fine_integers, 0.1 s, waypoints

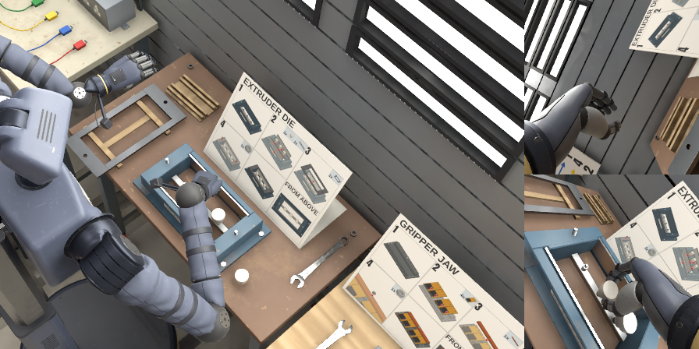R 426 -37 922, 0 0 -100, 86 51 0, 31, tips 15 24 124, 24 70 125, 7 70 125, -9 41 57, -21 40 52. L 518 316 1053, 79 21 -57, -60 43 -67, 20, tips 15 -29 124, 21 -64 125, 4 -64 125, -12 -65 121, -28 -66 109. Base. Camera -118 -780 2677, 36 34 -87, 76 -65 6
42614,-3663,92154,-15496,-27302,-54,3085,1503,2374,12402,2397,6950,12509,668,6968,12504,-942,4085,5740,-2121,4026,5222,51757,31636,105303,-12657,18124,-3906,2016,1499,-2909,12431,2084,-6426,12532,381,-6424,12505,-1233,-6494,12133,-2806,-6642,10937,0,0,0

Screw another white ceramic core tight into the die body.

42560,-3614,92146,-19255,-24851,42,1679,1668,3620,12131,2273,6252,12332,639,6166,12235,-950,4059,5770,-2090,4034,5214,51741,31676,105242,-12661,18122,-3909,1913,1510,-2906,12429,2083,-6430,12530,382,-6428,12502,-1235,-6454,12144,-2800,-6647,10935,-1,-10,-5
